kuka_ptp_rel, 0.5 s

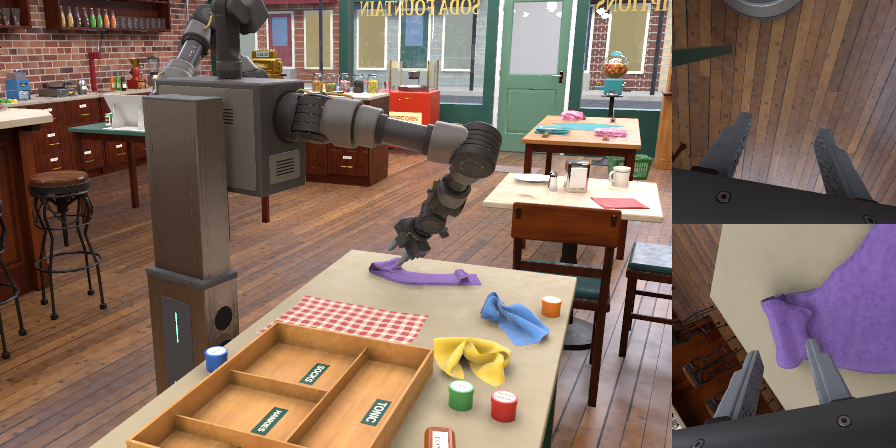R joints 70 74 -116 116 -14 5 -41, 385 -303 64, 24 67 -71, -25 -66 -71, 41. L joints 133 22 -146 132 -39 10 -173, 412 237 248, 0 0 -100, -7 100 0, 59. Torso joints 795. Base. Camera -1203 -1214 657, 79 56 -26, 58 -82 0

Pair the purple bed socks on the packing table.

R: PTP_REL {A1 9.87, A2 -8.51, A3 -0.61, A4 5.62, A5 -19.85, A6 -15.33, A7 15.80}
R: GRIP(74.0)
L: PTP_REL {A1 -0.07, A2 -0.02, A3 -0.01, A4 0.01, A5 0.01, A6 -0.09, A7 0.02}
